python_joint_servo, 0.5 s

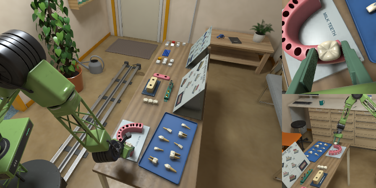R joints 18 39 121 -94 -37 33, 793 -86 65, 41 50 -76, 77 -64 -1, 47. Torso joints 535. Base. Camera 780 -595 913, 11 73 -68, 99 -15 0
arm.servo_j([0.314, 0.672, 2.120, -1.642, -0.647, 0.568])
arm.gripper.move(0.047)
torso.move(0.535)
base.move(0.000, 0.000, 0.000)

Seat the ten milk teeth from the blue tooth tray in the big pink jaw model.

arm.servo_j([0.298, 0.617, 2.103, -1.668, -0.590, 0.513])
